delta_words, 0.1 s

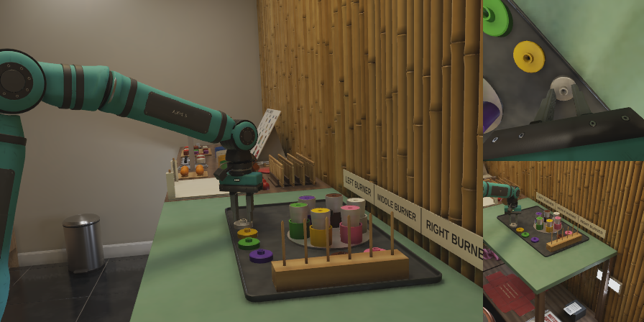R -17 335 1156, 0 100 -1, -91 0 40, 31. Base. Camera 1168, -1 15 99, 100 6 0

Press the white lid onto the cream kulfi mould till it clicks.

R down 5 B500500500
